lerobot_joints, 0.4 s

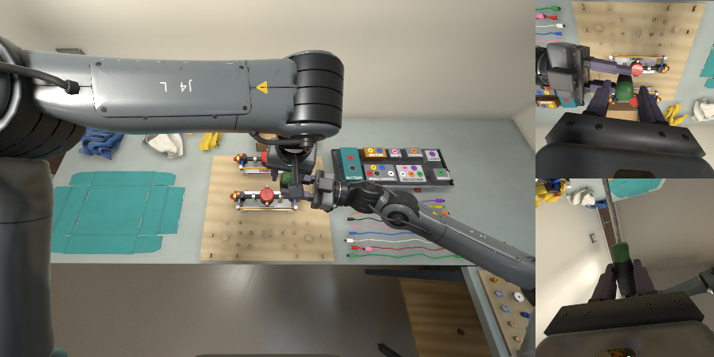R joints 43 63 -73 119 -5 24 56, 423 -52 265, 19 98 -4, -98 19 0, 32. L joints 116 2 -102 95 -77 25 172, 425 -48 315, 0 0 -100, 18 98 0, 48. Torso joints 674. Base. Head 0 66. Camera 219 0 764, 41 0 -91, 0 -100 0
{"right_j1.pos": 42.8, "right_j2.pos": 62.6, "right_j3.pos": -72.7, "right_j4.pos": 119.0, "right_j5.pos": -4.6, "right_j6.pos": 24.2, "right_j7.pos": 55.5, "right_grip.pos": 34, "left_j1.pos": 116.2, "left_j2.pos": 2.4, "left_j3.pos": -102.4, "left_j4.pos": 94.8, "left_j5.pos": -76.6, "left_j6.pos": 25.5, "left_j7.pos": 172.1, "left_grip.pos": 51, "t1.pos": 674.2, "forward.pos": 0.0, "left.pos": 0.0, "turn_left.pos": 0.0, "pan.pos": -0.1, "tilt.pos": 66.0}

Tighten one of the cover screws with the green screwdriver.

{"right_j1.pos": 42.8, "right_j2.pos": 62.6, "right_j3.pos": -72.8, "right_j4.pos": 119.0, "right_j5.pos": -4.6, "right_j6.pos": 24.2, "right_j7.pos": 55.5, "right_grip.pos": 24, "left_j1.pos": 114.8, "left_j2.pos": 2.5, "left_j3.pos": -102.3, "left_j4.pos": 95.4, "left_j5.pos": -76.6, "left_j6.pos": 23.4, "left_j7.pos": 172.6, "left_grip.pos": 8, "t1.pos": 674.3, "forward.pos": 0.0, "left.pos": -0.1, "turn_left.pos": 0.0, "pan.pos": -0.2, "tilt.pos": 66.0}
